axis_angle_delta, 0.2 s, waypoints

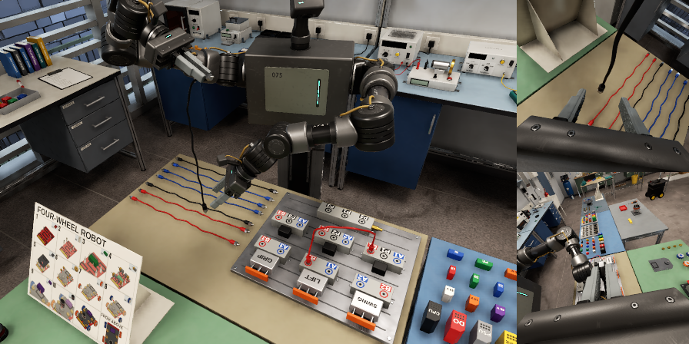R 532 -156 623, 24 83 -50, 96 -28 0, 11. L 501 -185 217, 17 -68 -71, -97 -24 0, 60. Base. Camera 1236 155 940, -75 -21 -62, -23 97 -4

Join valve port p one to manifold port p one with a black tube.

right position: 0.0 0.0 0.0; gripper: 0.0
left position: 0.5 -0.9 -1.0; gripper: 4.2
base: 0.0 0.0 0.0
